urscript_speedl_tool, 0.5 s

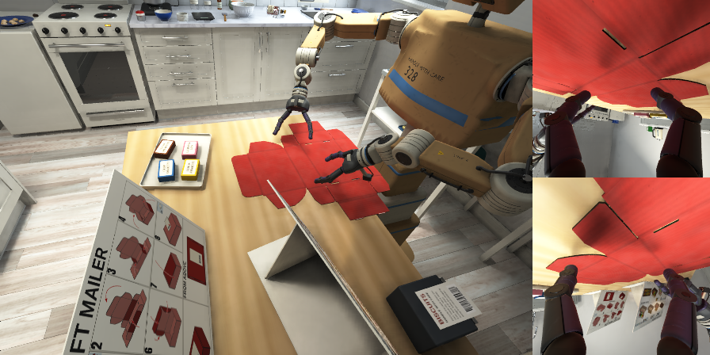R 144 571 838, -12 73 -68, 93 -16 -34, 126, tips 0 -74 146, 0 72 147. L 235 573 635, -56 73 40, -44 14 -89, 90, tips 0 52 147, 0 -54 147. Base. Camera 1465, 5 70 71, 100 -6 0

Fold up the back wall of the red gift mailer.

speedl(in_tool([0.029, -0.182, -0.078, 0.04, -0.21, -0.27]), a=5) # right
rq_move(0) # right
set_thumb([0.000, 0.002, 0.000]) # right
set_index([0.000, 0.000, 0.000]) # right
speedl(in_tool([0.044, -0.186, -0.009, -0.18, -0.27, 0.29]), a=5) # left
rq_move(70) # left
set_thumb([0.000, 0.003, 0.000]) # left
set_index([0.000, 0.000, 0.000]) # left
set_base([0.000, 0.000, 0.000])
